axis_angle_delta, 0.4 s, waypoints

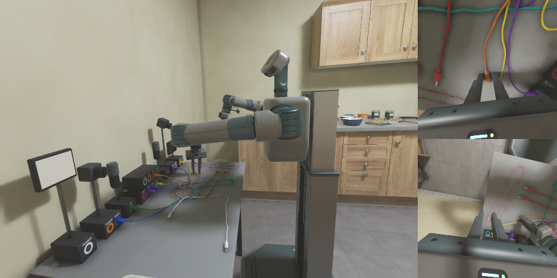R 405 -437 1022, 28 0 -96, 1 100 1, 23. L 551 -197 816, 11 -26 -96, 92 40 0, 28. Base. Camera 236 1039 1301, 17 -96 -20, -99 -16 -6

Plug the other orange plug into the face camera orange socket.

right position: 0.0 0.0 0.0
left position: 0.0 0.0 0.0; gripper: 0.0
base: 0.0 0.0 0.0
